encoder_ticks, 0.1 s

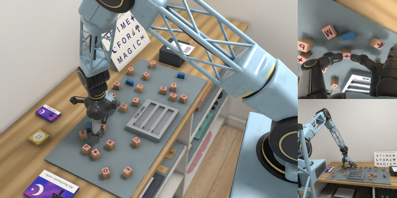R joints 1 54 -17 107 26 21 45, 674 -179 35, 2 -9 -100, 18 -98 9, 19, tips 0 -25 157, 30 123 159, 0 18 159, -30 119 162. Torso joints 662. Base. Camera 199 599 996, 26 -69 -67, -94 -35 0
2057,2659,1854,3260,2341,2286,2556,19,0,-25,157,30,123,159,0,18,159,-30,119,162,662,0,0,2048

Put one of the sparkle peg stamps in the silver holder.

2058,2660,1854,3260,2341,2286,2556,4,0,-22,157,30,116,165,0,15,158,-30,115,165,662,0,0,2048
